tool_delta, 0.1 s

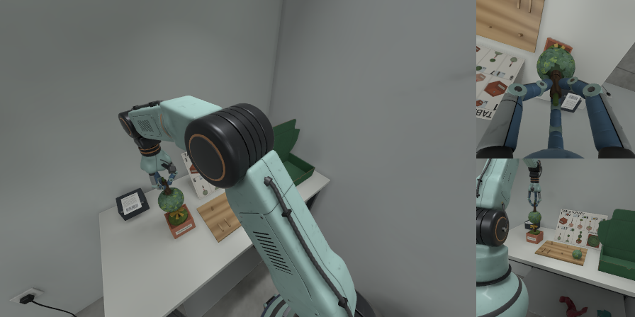R -278 446 414, 0 100 0, -90 0 -43, 12, tips 0 -14 146, 13 7 146, -12 7 146. Base. Camera 747, 0 62 79, 100 0 0

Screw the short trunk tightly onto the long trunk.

R501500500500500559488t500511494i486491491m515491491 B500500500
